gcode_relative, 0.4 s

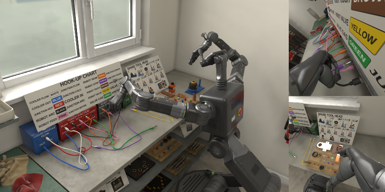R 396 -281 331, -27 55 -79, 94 -3 -34, 96, tips 15 -12 123, 21 106 124, 4 106 125, -13 107 122, -28 104 102. L 654 341 76, 16 1 -99, 7 -100 0, 0, tips 17 -38 107, 19 -53 109, 6 -46 62, -10 -43 55, -23 -42 50. Base. Camera -438 1335 974, 56 -68 -47, -76 -65 2

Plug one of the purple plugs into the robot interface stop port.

T2 G91 G1 X7.5 Y0.5 Z-0.3
